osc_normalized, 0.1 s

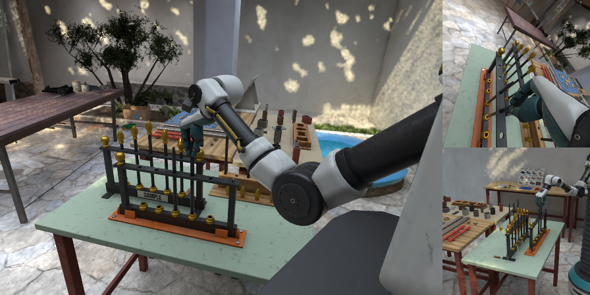R 612 -196 287, 3 1 -100, 100 3 3, 2, tips 15 36 125, 22 52 126, 4 53 125, -12 47 122, -27 49 110. Base. Camera 58 233 585, 66 -66 -38, -70 -72 4

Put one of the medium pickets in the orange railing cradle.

[0.000, -0.005, -0.011, 0.000, 0.000, 0.000, 1.00, 0.000, 0.000, 0.000, 0.000, 0.000, 0.000, 0.000, 0.000, 0.000, 0.000, 0.000, 0.000, 0.000, 0.000, 0.000, 0.000, 0.000, 0.000]
